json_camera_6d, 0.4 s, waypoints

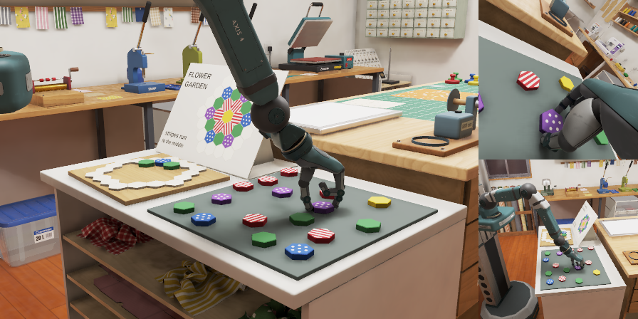R 174 91 1117, 3 94 34, 98 -9 15, 26, tips 15 18 124, 15 74 125, 7 43 74. Base. Camera 399, -1 -97 -25
{"arm": {"position": [0.174, 0.091, 1.117], "rotation": [-0.174, -0.334, 0.926, 0.984, -0.089, 0.153], "gripper": 0.026, "thumb": [0.015, 0.018, 0.124], "index": [0.015, 0.074, 0.125], "middle": [0.007, 0.043, 0.074]}, "base": [0.000, 0.000, 0.000]}

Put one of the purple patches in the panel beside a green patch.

{"arm": {"position": [0.174, 0.081, 1.115], "rotation": [-0.176, -0.336, 0.925, 0.984, -0.089, 0.155], "gripper": 0.009, "thumb": [0.015, 0.024, 0.124], "index": [0.016, 0.068, 0.124], "middle": [0.007, 0.044, 0.069]}, "base": [0.000, 0.000, 0.000]}
